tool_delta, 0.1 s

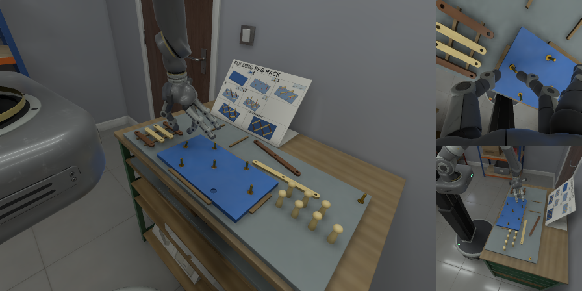R -106 378 669, 5 100 8, 95 -2 -32, 32, tips 0 -29 176, 30 124 157, 0 26 178, -30 125 157. Base. Camera 493, 4 56 83, 100 -6 0

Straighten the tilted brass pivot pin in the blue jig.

R497505500501504483494t500503500i500500501m500497499r500499501 B500500500
